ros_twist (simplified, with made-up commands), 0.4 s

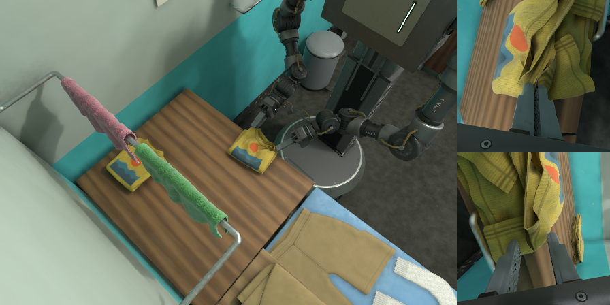R 418 -176 778, 94 7 -34, 34 3 94, 32. L 426 -32 788, 81 -36 -45, -50 -4 -87, 3. Base. Camera 957 272 1882, -30 -35 -89, -73 68 -2

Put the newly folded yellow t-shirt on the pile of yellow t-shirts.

right_twist: {linear: {x: 0.037, y: 0.001, z: -0.001}, angular: {x: 0.00, y: 0.00, z: 0.00}}
right_gripper: {position: 0.032}
left_twist: {linear: {x: 0.000, y: 0.000, z: 0.000}, angular: {x: 0.00, y: 0.00, z: 0.00}}
left_gripper: {position: 0.000}
cmd_vel: {linear: {x: 0.000, y: 0.000}, angular: {z: 0.000}}
